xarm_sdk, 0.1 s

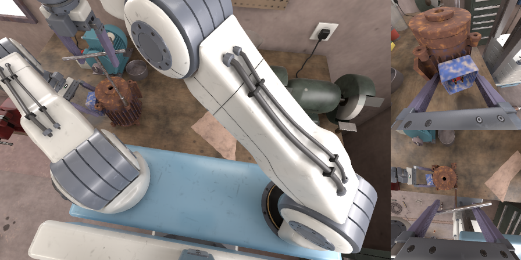R 550 296 374, 0 0 -100, 1 -100 0, 80. L 583 437 90, -5 -80 -59, -100 7 0, 80. Camera 222 -10 726, 43 8 -90, 16 -99 -1
right.set_servo_cartesian([549.9, 295.9, 373.5, 179.9, -0.3, 0.9])
right.set_gripper_position(849)
left.set_servo_cartesian([583.0, 437.3, 89.9, 179.7, -53.7, -93.6])
left.set_gripper_position(850)

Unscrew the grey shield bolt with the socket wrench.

right.set_servo_cartesian([550.3, 296.9, 375.4, 180.0, -0.3, 6.9])
right.set_gripper_position(844)
left.set_servo_cartesian([583.1, 473.0, 112.0, 179.7, -53.6, -92.8])
